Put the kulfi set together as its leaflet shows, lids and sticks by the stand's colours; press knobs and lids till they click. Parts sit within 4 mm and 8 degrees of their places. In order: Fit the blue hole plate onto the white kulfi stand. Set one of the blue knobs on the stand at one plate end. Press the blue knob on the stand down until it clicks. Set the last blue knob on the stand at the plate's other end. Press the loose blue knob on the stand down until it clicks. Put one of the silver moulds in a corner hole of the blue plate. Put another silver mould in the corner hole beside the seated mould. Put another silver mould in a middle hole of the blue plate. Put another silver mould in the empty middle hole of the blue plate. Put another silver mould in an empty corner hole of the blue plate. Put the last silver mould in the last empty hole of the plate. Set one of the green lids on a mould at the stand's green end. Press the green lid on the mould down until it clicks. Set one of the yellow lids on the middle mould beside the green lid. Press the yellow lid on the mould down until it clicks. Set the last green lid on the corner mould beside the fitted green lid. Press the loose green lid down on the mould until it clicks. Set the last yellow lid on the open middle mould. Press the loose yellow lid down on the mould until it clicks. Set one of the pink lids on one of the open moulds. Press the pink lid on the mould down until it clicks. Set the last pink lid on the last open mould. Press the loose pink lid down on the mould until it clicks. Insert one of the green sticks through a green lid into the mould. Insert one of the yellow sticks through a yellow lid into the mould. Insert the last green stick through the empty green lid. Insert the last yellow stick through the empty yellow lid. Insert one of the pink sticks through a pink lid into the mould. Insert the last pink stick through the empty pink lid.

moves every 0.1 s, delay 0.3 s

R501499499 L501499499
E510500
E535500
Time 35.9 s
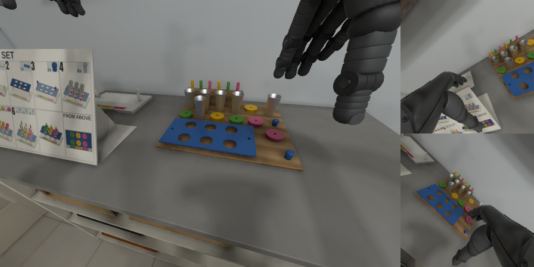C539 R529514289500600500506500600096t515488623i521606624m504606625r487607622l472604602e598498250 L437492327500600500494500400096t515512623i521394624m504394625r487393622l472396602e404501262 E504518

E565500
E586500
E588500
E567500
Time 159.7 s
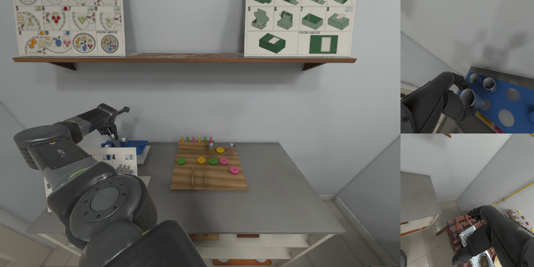C536 R608520243500600500576500565096t515488623i521606624m504606625r487607622l472604602e614524173 L370622411500600500582500443038t515480624i524428625m506427625r490457556l478458551e399560318 E550535

L501521500t500495499r500501501
L502531500l501501502e505510506
L501534500t501494499e506511507
L502531500t501490498i500504499m500504499e507508510
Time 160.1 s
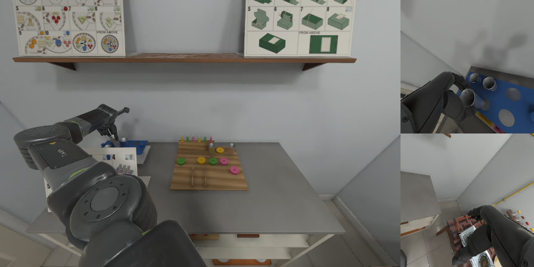C536 R608520243500600500576500565096t515488623i521606624m504606625r487607622l472604602e614524173 L370623410500600500582500443037t515480624i524428626m506427625r490457557l478458551e400560319 E550535

L502525500t501489498i499505499m500505499r500500499l500499499
L502518499r500499498
L501513499
L501507499l500500499
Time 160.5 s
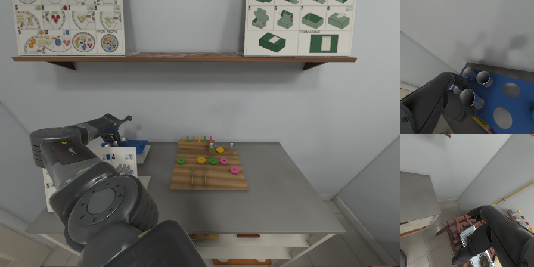C536 R608519243500600500576500565096t515488623i521606624m504606625r487607622l472604602e614523173 L370637411500600500582500443037t515480624i524428625m506427625r490458558l479459553e402563322 E550536

hold
hold
hold
Lt500495500i500503500m500503500
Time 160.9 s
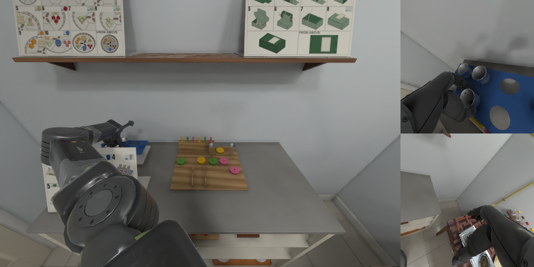C536 R608520243500600500576500565096t515488623i521606624m504606625r487607622l472604602e614524173 L370643411500600500582500443037t515480624i523428625m506427625r490457557l478458551e404564324 E550535

Lt499500500i500500501m500501500
Lt500501500i500499500m500499500
Lt500501500i500498500m500498500
Lt500502500i500498500m500497500
Lt500503500i500497500m500497500
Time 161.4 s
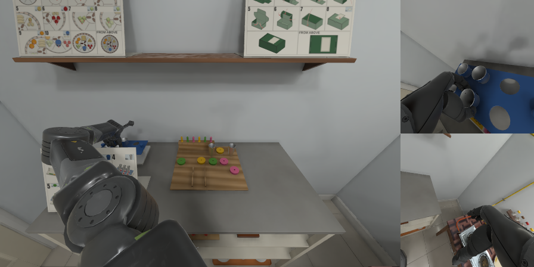C536 R608520243500600500576500565096t515488623i521606624m504606625r487607622l472604602e614523173 L370643411500600500582500443039t515481624i524427626m506427625r490457556l478459551e404564324 E550535

Lt500503500i500496500m500496500r500500501l500500501
Lt500503500r500500503
Li500498500r500502506l501502505
Lr500501503l501501503
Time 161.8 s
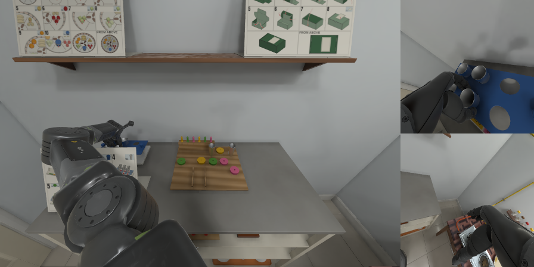C536 R608520243500600500576500565096t515488623i521606624m504606625r487607622l472604602e614524173 L370644410500600500582500443044t515483624i524424626m506423625r490457556l478459551e404564324 E550535

L502492500i500499500r500503504l501501505
L502480500r500502504l500501504
L503465499l500501504
L505453499
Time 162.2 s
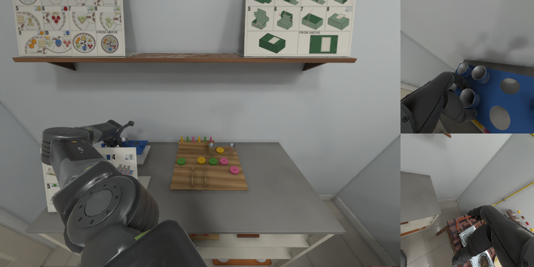C536 R608520243500600500576500565096t515488623i521606624m504606625r487607622l472604602e614524173 L370643410500600500582500443049t514485624i524422626m506421625r490458561l478460555e404564324 E550535

L513448500t500503500i500497500m500497500r500499501
L525451500
L539461501
L551474502i500499500
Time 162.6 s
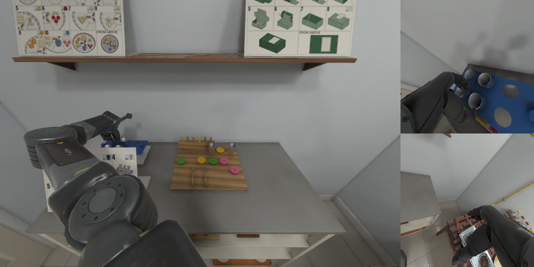C536 R608520243500600500576500565096t515488623i521606624m504606625r487607622l472604602e614524173 L371629411500600500583500443050t515486624i524421626m506421625r490460565l478461559e401562320 E550535

L557488503e504499507
L560498503e506501511
L560503503e510501515
L559504502e512500517
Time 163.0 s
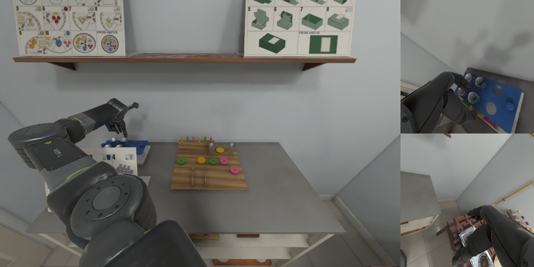C536 R608520243500600500576500565096t515488623i521606624m504606625r487607622l472604602e614523173 L390615412500600501582500443055t514488624i524418626m506418625r490460566l478461560e399558319 E550535

L559505502e515500520
L559504502e518500521
L560504502e520500523
L559504502e522501524
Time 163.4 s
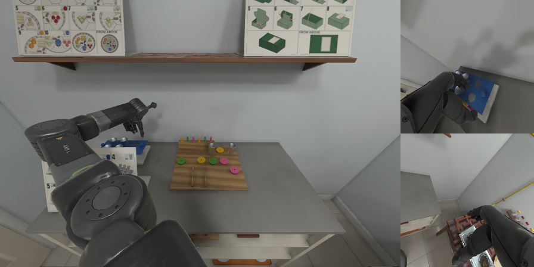C536 R608520243500600500576500565096t515488623i521606624m504606625r487607622l472604602e614523173 L410616413500600501582500443055t514488624i524418626m506418625r490460566l478461560e402558323 E550535

L558504502
L558504502
L558504501
L558504501
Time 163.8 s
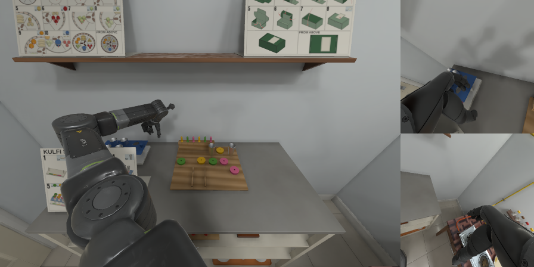C536 R608520243500600500576500565096t515488623i521606624m504606625r487607622l472604602e614523173 L434618414500600500582500443055t514488624i524418626m506418625r490460566l478461560e410558332 E550535

L558503501
L558503502
L558504502e542501522
L558504501e543499519
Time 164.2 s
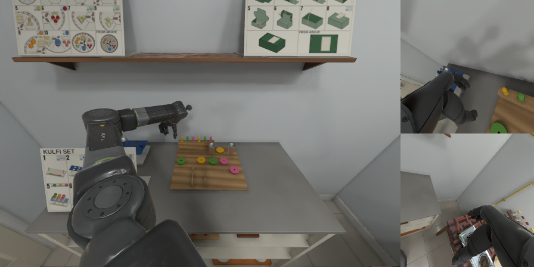C536 R608520243500600500576500565096t515488623i521606624m504606625r487607622l472604602e613523173 L457620415500600500582500443055t514488624i524418626m506418625r490460566l478461560e422559342 E550535

L558503501e546499517
L557503501
L557503501
L557504501
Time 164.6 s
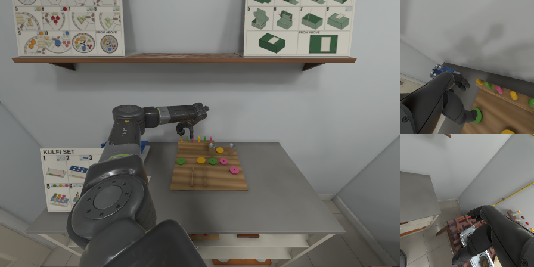C536 R608520243500600500576500565096t515488623i521606624m504606625r487607622l472604602e613523173 L480623416500600500582500443055t514488624i524418626m506418625r490460566l478461560e438560351 E550535

L554504501
L549505500
L538507500
L525511499
